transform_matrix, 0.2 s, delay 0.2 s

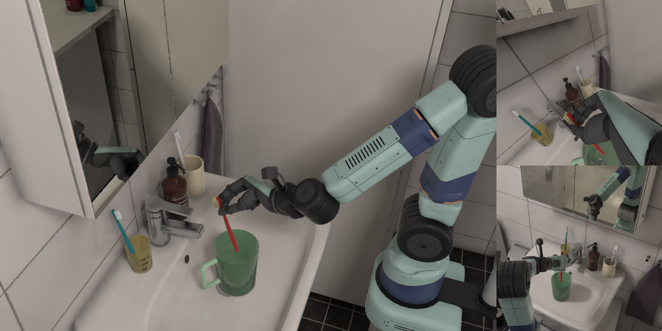R 455 126 175, 73 36 -58, 45 -89 1, 5, tips 15 37 125, 24 57 125, 6 57 126, -10 42 56, -22 42 51. Camera 110 918 1015, 26 -72 -64, -94 -34 0
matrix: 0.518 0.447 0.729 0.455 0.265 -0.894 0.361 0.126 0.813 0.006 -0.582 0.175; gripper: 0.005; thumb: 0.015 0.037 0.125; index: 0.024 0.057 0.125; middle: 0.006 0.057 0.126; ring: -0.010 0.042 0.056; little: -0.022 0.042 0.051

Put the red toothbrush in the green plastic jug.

matrix: 0.580 0.454 0.676 0.457 0.303 -0.891 0.338 0.127 0.756 0.009 -0.654 0.090; gripper: 0.000; thumb: 0.017 0.053 0.119; index: 0.023 0.051 0.123; middle: 0.006 0.049 0.122; ring: -0.010 0.041 0.057
